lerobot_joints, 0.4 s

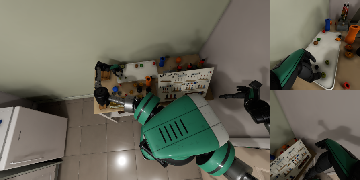R joints 23 133 38 130 130 -65 99, 328 -108 439, 16 52 -84, 87 -47 -13, 96, tips 15 -12 123, 21 106 124, 4 106 125, -13 107 122, -28 104 102. L joints 100 116 -114 67 143 -72 -59, 214 642 45, -3 -45 -89, -100 6 0, 24, tips 16 -19 125, 15 -74 126, 7 -44 74, -10 -41 66, -21 -39 59. Torso joints 277. Base. Camera -104 110 1070, 24 28 -93, 59 -80 -9
{"right_j1.pos": 23.0, "right_j2.pos": 133.2, "right_j3.pos": 38.1, "right_j4.pos": 129.6, "right_j5.pos": 129.9, "right_j6.pos": -64.9, "right_j7.pos": 99.3, "right_grip.pos": 100, "right_thumb_x.pos": 15.0, "right_thumb_y.pos": -12.0, "right_thumb_z.pos": 123.1, "right_index_x.pos": 21.1, "right_index_y.pos": 105.6, "right_index_z.pos": 124.2, "right_middle_x.pos": 3.9, "right_middle_y.pos": 106.3, "right_middle_z.pos": 125.3, "right_ring_x.pos": -12.5, "right_ring_y.pos": 106.7, "right_ring_z.pos": 121.6, "right_little_x.pos": -28.2, "right_little_y.pos": 104.4, "right_little_z.pos": 102.2, "left_j1.pos": 100.2, "left_j2.pos": 115.8, "left_j3.pos": -114.2, "left_j4.pos": 67.2, "left_j5.pos": 143.0, "left_j6.pos": -72.4, "left_j7.pos": -59.2, "left_grip.pos": 25, "left_thumb_x.pos": 15.5, "left_thumb_y.pos": -19.4, "left_thumb_z.pos": 124.7, "left_index_x.pos": 14.9, "left_index_y.pos": -73.9, "left_index_z.pos": 125.8, "left_middle_x.pos": 6.5, "left_middle_y.pos": -43.6, "left_middle_z.pos": 73.8, "left_ring_x.pos": -9.7, "left_ring_y.pos": -40.7, "left_ring_z.pos": 65.8, "left_little_x.pos": -21.4, "left_little_y.pos": -39.1, "left_little_z.pos": 59.4, "t1.pos": 276.7, "forward.pos": 0.0, "left.pos": 0.0, "turn_left.pos": 0.0}

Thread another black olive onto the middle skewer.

{"right_j1.pos": 23.2, "right_j2.pos": 133.0, "right_j3.pos": 38.1, "right_j4.pos": 129.6, "right_j5.pos": 129.9, "right_j6.pos": -65.0, "right_j7.pos": 99.2, "right_grip.pos": 100, "right_thumb_x.pos": 14.9, "right_thumb_y.pos": -12.0, "right_thumb_z.pos": 123.1, "right_index_x.pos": 21.1, "right_index_y.pos": 105.6, "right_index_z.pos": 124.3, "right_middle_x.pos": 3.9, "right_middle_y.pos": 106.3, "right_middle_z.pos": 125.3, "right_ring_x.pos": -12.6, "right_ring_y.pos": 106.7, "right_ring_z.pos": 121.6, "right_little_x.pos": -28.2, "right_little_y.pos": 104.3, "right_little_z.pos": 102.2, "left_j1.pos": 102.6, "left_j2.pos": 112.8, "left_j3.pos": -120.1, "left_j4.pos": 64.2, "left_j5.pos": 145.6, "left_j6.pos": -70.7, "left_j7.pos": -61.4, "left_grip.pos": 12, "left_thumb_x.pos": 14.9, "left_thumb_y.pos": -28.5, "left_thumb_z.pos": 124.8, "left_index_x.pos": 15.0, "left_index_y.pos": -63.1, "left_index_z.pos": 125.9, "left_middle_x.pos": 6.5, "left_middle_y.pos": -43.7, "left_middle_z.pos": 73.8, "left_ring_x.pos": -9.7, "left_ring_y.pos": -40.7, "left_ring_z.pos": 65.4, "left_little_x.pos": -21.1, "left_little_y.pos": -39.1, "left_little_z.pos": 59.2, "t1.pos": 276.7, "forward.pos": 0.0, "left.pos": 0.0, "turn_left.pos": 0.0}
